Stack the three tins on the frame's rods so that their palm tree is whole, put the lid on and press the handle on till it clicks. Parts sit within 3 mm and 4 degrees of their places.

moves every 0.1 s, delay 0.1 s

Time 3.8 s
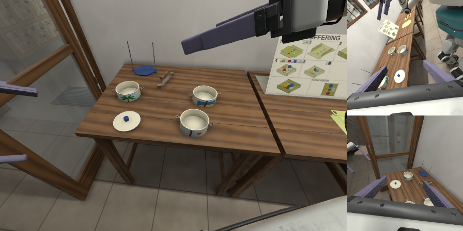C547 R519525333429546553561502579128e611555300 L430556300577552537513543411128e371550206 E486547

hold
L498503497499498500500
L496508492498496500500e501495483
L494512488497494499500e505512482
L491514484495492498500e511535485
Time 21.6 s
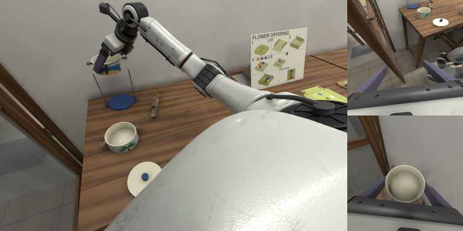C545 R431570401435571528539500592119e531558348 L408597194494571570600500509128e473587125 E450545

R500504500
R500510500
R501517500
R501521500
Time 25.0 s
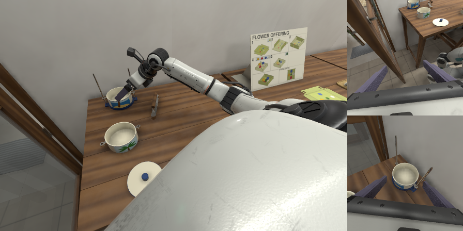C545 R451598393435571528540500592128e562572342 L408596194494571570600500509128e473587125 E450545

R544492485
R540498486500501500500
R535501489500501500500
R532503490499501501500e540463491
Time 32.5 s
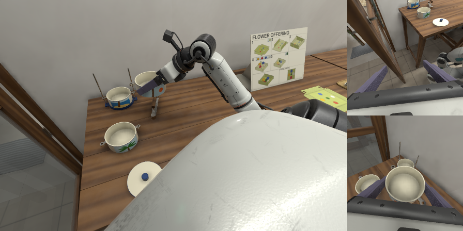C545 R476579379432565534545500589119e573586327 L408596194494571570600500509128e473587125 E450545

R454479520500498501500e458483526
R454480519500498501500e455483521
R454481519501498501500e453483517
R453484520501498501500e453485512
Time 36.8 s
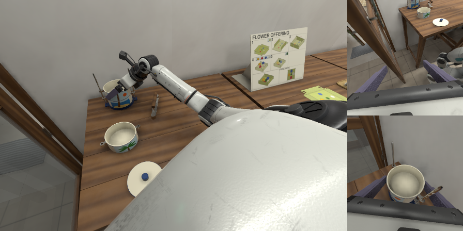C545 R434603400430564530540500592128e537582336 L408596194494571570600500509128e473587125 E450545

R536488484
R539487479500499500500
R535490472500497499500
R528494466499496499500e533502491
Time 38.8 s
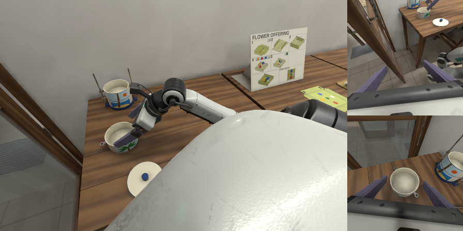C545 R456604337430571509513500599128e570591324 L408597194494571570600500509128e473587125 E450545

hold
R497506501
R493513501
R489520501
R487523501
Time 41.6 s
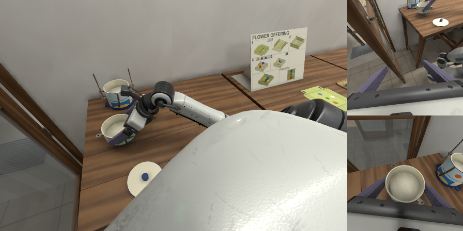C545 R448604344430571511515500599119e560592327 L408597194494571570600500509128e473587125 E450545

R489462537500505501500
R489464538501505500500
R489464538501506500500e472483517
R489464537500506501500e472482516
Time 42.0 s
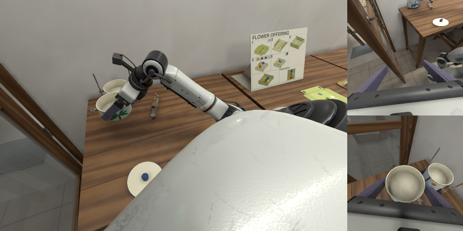C545 R443588361431570517523500597119e549584335 L408597194494571570600500509128e473587125 E450545

R489464537500505501500e473479516
R490464538501505500500e474476515
R490464538501506500500
R489471540500506501500
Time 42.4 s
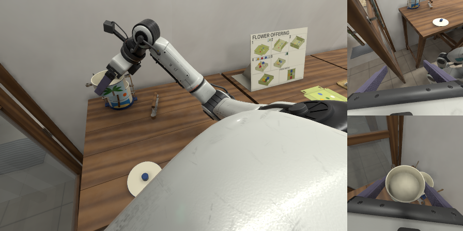C545 R439574375432571521530500596119e540577341 L408596194494571570600500509128e473587125 E450545

R488480542500506501500
R488490544501505500500
R488498542501505500500
R491503532501504501500
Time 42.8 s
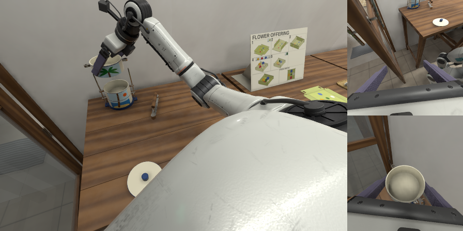C545 R433567396434571526538501593119e528564345 L408597194494571570600500509128e473587125 E450545

R494505520
R497505509
R499503502500501500500
R501502500
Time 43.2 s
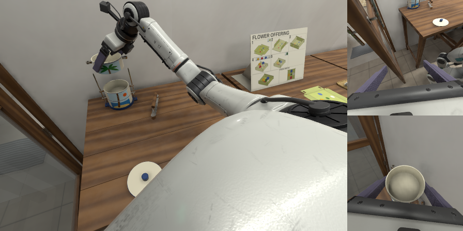C545 R431569401434570528539500592119e527563345 L408597194494571570600500509128e473587125 E450545

R501501500
R500501500
hold
hold
hold
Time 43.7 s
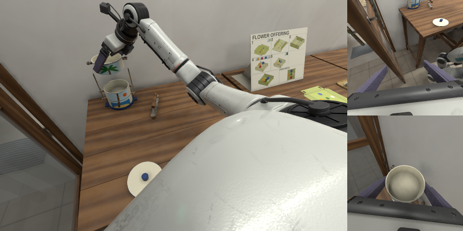C545 R431570401435570528540500592119e527563345 L408597194494571570600500509128e473587125 E450545

R501503500
R501508500
R500514500
R500518500
R500519500e502512495
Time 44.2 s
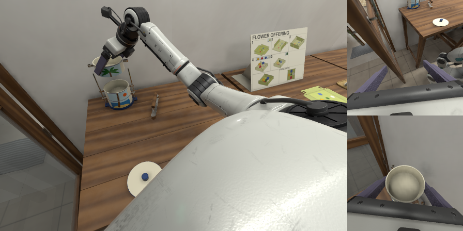C545 R431573401435570528540500592119e528565345 L408597194494571570600500509128e473587125 E450545

R500517500
R500515499
R501514500
R500518500
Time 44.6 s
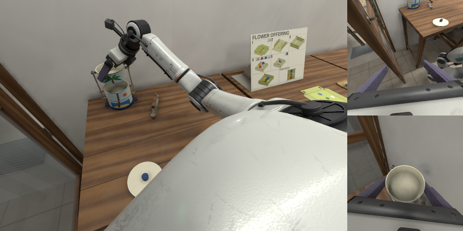C545 R431581401435570528540500592119e529569343 L408597194494571570600500509128e473587125 E450545

R500523500
R500522500
R501517500
R500510499
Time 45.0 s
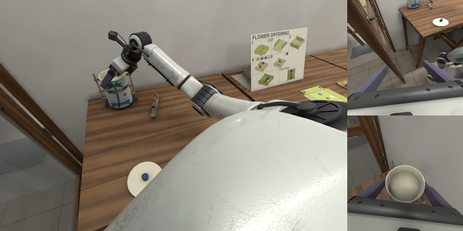C545 R431590401435570528540500592119e531573341 L408597194494571570600500509128e473587125 E450545

R500505499500500500510
R500501500
hold
hold
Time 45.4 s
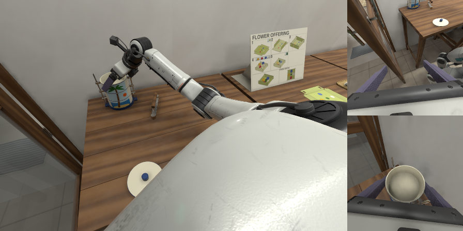C545 R431593401435570528540500592119e531574341 L408597194494571570600500509128e473587125 E450545

hold
hold
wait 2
R505498498
R512495495
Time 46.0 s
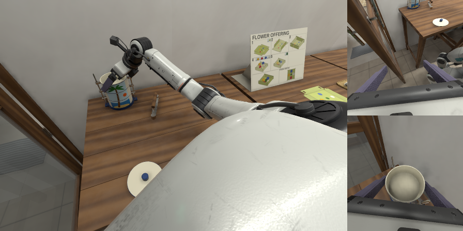C545 R432593401435570528540500592128e532575341 L408597194494571570600500509128e473587125 E450545

R522489491
R530486486
R537484482500499500500e534506499
R540484478500498500460e536506497
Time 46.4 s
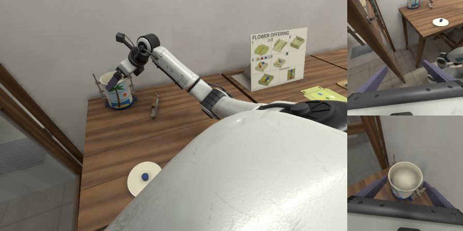C545 R440589397435570529540500592128e540576341 L408597194494571570600500509128e473587125 E450545

R534490471500495500460
R524498464499491500460
R514507457499487499460
R507514452499483499460
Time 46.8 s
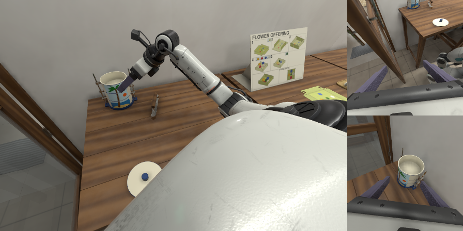C545 R455584385432570524533500594098e556578339 L408596194494571570600500509128e473587125 E450545

R505517449499481500464
R507517448500481500500e518511487
R512515447500481500500e519509486
R516513447499480499500e521506487
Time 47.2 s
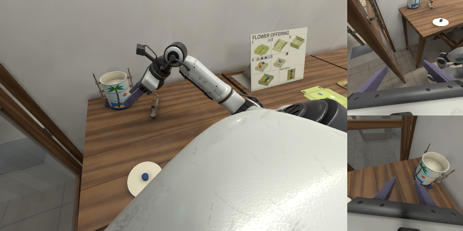C545 R458591363429570506508499600056e565582334 L408596194494571570600500509128e473587125 E450545

R519512448499480499500
R521512448500480500500
R523511448500481500500
R524510448499481499500e518503485
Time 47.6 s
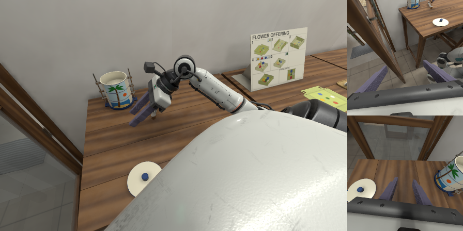C545 R467597338431570483475499597052e578584326 L408597194494571570600500509128e473587125 E450545

R523510448499480499500e515504486
R523511449500480500500e515503486
R523511451500482500500e514502487
R521509455499483499500e511502489
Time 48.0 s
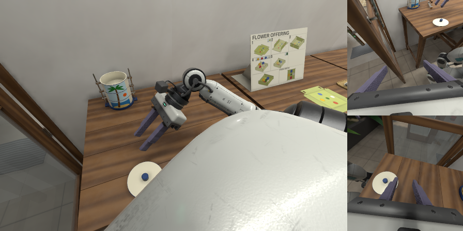C545 R477601315439570464449499586052e585586320 L408597194494571570600500509128e473587125 E450545

R516508465499486499500
R510507476500491500500
R504505487500495500500
R501504495
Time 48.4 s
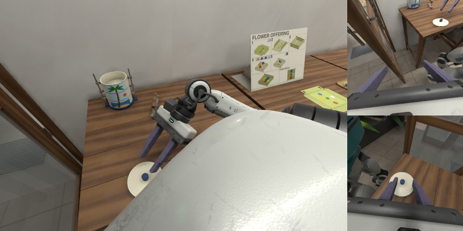C545 R483605301446571454435499576052e587587317 L408597194494571570600500509128e473587125 E450545

hold
R499502500
hold
hold
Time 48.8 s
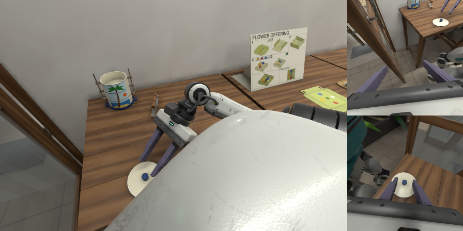C545 R483606301447571454434500575052e587587317 L408597194494571570600500509128e473587125 E450545

hold
R497505498
R494512495
R493518493
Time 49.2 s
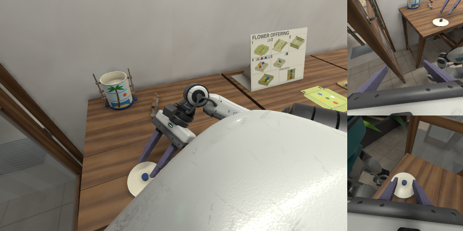C545 R482607300447571454434500575052e587587317 L408597194494571570600500509128e473587125 E450545

R492520493
R493518494
R495514496
R497508497
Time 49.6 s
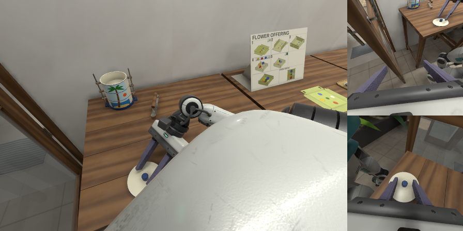C545 R479616297447571454434500575052e585590313 L408597194494571570600500509128e473587125 E450545

R498504498
hold
R500501500
R500500500500501500460
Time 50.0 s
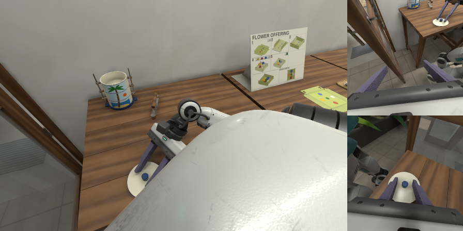C545 R478617297446571454434500575052e585591313 L408597194494571570600500509128e473587125 E450545

R500500500500501500460
R500500500500500500460
R500500500500500500460
R500500500500500500471
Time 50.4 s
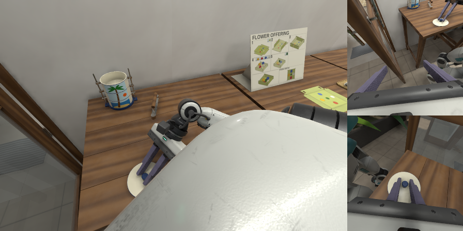C545 R478617297446571454435500576021e585591313 L408597194494571570600500509128e473587125 E450545

hold
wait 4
R500486501
R498473504500502500500
R491469518500507500500
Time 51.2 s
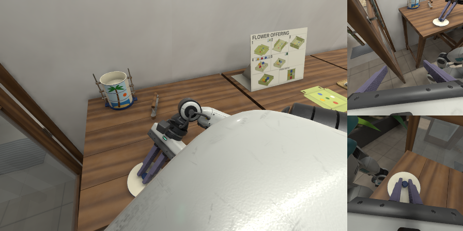C545 R478615297446571454435500576020e585591314 L408597194494571570600500509128e473587125 E450545

R484471532500513500500e485498515
R480474541500516500500
R478476545500518501500
R477477547500519501500
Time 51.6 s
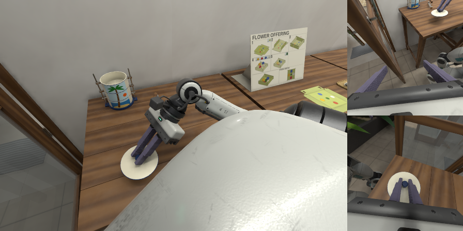C545 R471601311438571466451500587020e577588323 L408597194494571570600500509128e473587125 E450545

R477477547500519500500
R478477547500519500500
R478477547500519500500e476494517
R479477547501518501500e474494516
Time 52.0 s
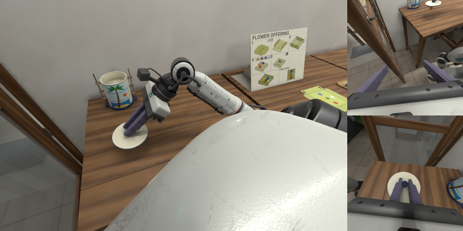C545 R462591332431571484478500598020e567585331 L408597194494571570600500509128e473587125 E450545

R479477547501518501500e473491516
R479477547500519500500e472489516
R479476547500519500500e470487515
R480477547501519500500e469486513
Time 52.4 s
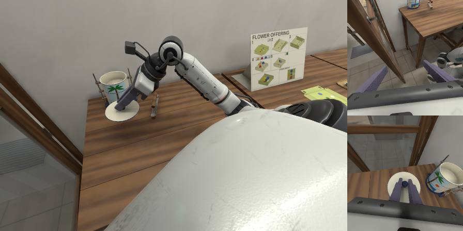C545 R452581353430571504505500600020e554580338 L408596194494571570600500509128e473587125 E450545

R480477547501519501500
R480477547501519501500
R480477547501518500500
R480481547500518500500
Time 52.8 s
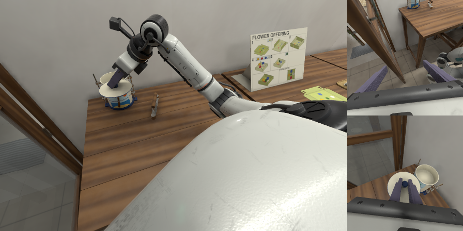C545 R443571373434571523533500594020e540572343 L408597194494571570600500509128e473587125 E450545

R481487547500519500500
R481495547501518501500
R482501544501516501500
R486504533501512500500e478493497
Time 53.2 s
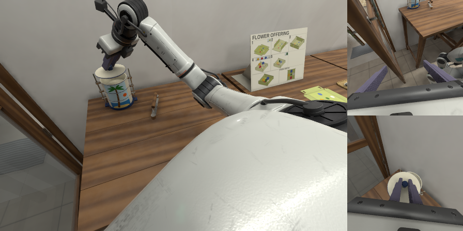C545 R435566394442571540557500582020e527564345 L408597194494571570600500509128e473587125 E450545

R491505520501508500500
R496505509
R499504503
R500503500
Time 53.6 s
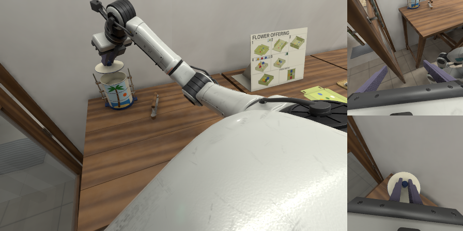C545 R432568402447571546565500576020e523563344 L408597194494571570600500509128e473587125 E450545

R500502499500500500500
hold
R501501500
hold
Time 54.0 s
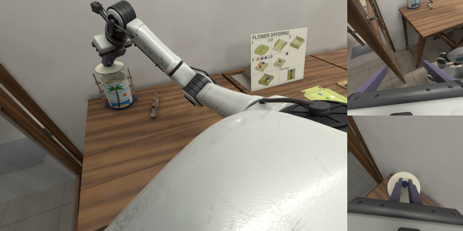C545 R432569402447571546565500576020e524564344 L408597194494571570600500509128e473587125 E450545

R500500500
hold
R500503500
R500507500
R501513500
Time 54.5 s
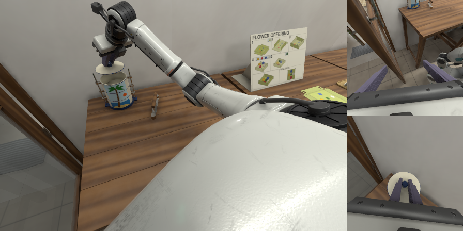C545 R432570402447571546565500576020e524565344 L408597194494571570600500509128e473587125 E450545

R500517499501500501500
R500518499
R500516500
R500512500
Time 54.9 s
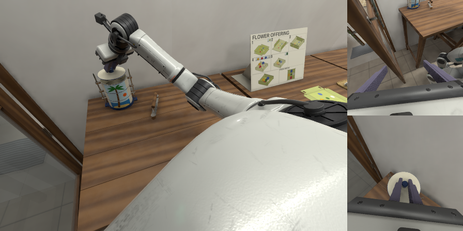C545 R432576401446570547565500576020e526568343 L408596194494571570600500509128e473587125 E450545

R500509500
R500506500
R500504500500500500513
hold
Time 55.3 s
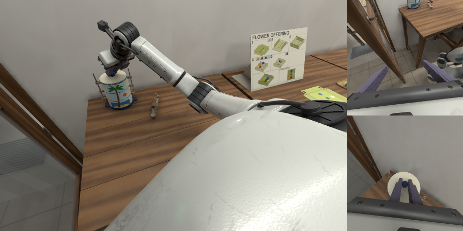C545 R432581402446570546565500576020e528570342 L408596194494571570600500509128e473587125 E450545

hold
hold
hold
hold
hold
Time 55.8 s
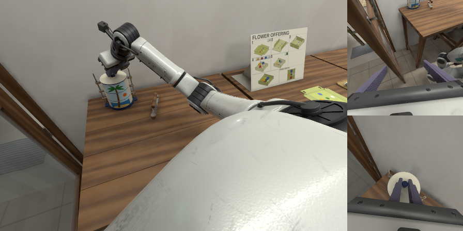C545 R432581402446570546565500576033e528570342 L408597194494571570600500509128e473587125 E450545

hold
R500500500
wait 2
R505491496
R510482491500500500510
R515481484500504499500
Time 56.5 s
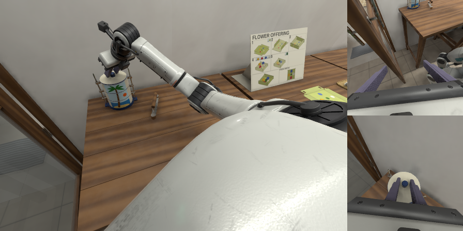C545 R433579400446570547565500576033e529570343 L408597194494571570600500509128e473587125 E450545

R518489479501508497500
R519503474501512496500e506503500
R520514471501516495500e508501501
R521519472501518495500e506497503
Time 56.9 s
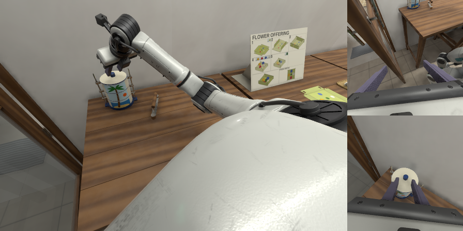C545 R440575392454571553573497568043e531570343 L408597194494571570600500509128e473587125 E450545

R521520474501518495500e503494504
R523520480501518495500e501492504
R526519486501517494500e501489505
R530519492500517494500e503490505
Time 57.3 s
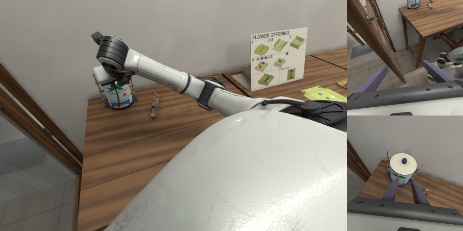C545 R451585381477572565589489543043e534567345 L408596194494571570600500509128e473587125 E450545

R533519499500518495500e505490505
R534519505501518495500e507489506
R536519509501517495500e508488506
R535517511500516495500e509488506
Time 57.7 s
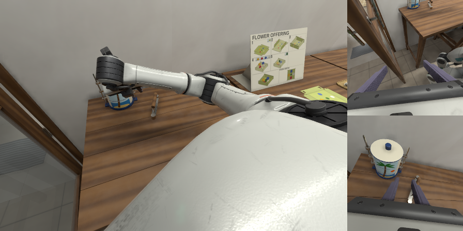C545 R463592380498572569596482522043e536564347 L408597194494571570600500509128e473587125 E450545

R532516511500515496500e508488505
R524513508501511497500e505489504
R515509505500507498500e502491503
R508506503e502494502
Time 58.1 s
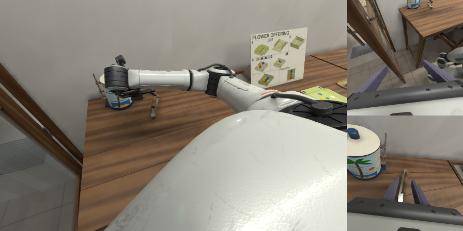C545 R477599385518571569597476499043e539558349 L408597194494571570600500509128e473587125 E450545

R503504503500501499500e501494502
Re500494502
R499501500
hold
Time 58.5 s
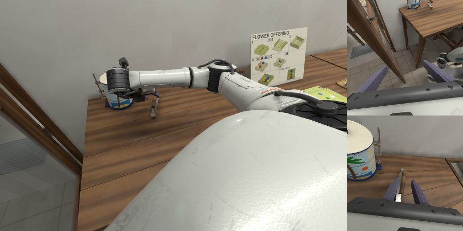C545 R479600386520570568597475497043e540556350 L408596194494571570600500509128e473587125 E450545

hold
hold
R501506503e503493502
R502514507e502492502
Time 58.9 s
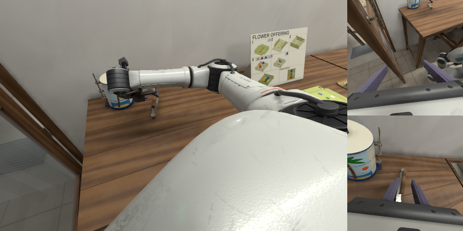C545 R479602386520571568597475498043e540555350 L408596194494571570600500509128e473587125 E450545

R503519511e505493502
R503522511e503496501
R503519510e503496501
R502516508e502496501
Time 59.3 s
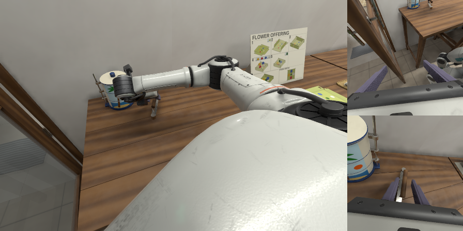C545 R480611391520570568597475497043e541553351 L408597194494571570600500509128e473587125 E450545

R502510506e501496501
R501506503
hold
hold
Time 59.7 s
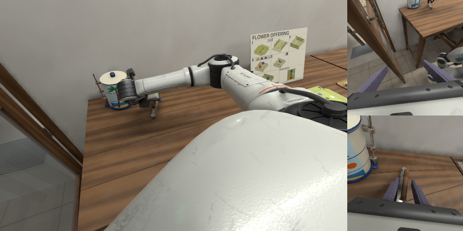C545 R481614392520570568597475497043e541552351 L408597194494571570600500509128e473587125 E450545

R499500500499500501460
R500500500499500500460
R500500500500500500460
hold
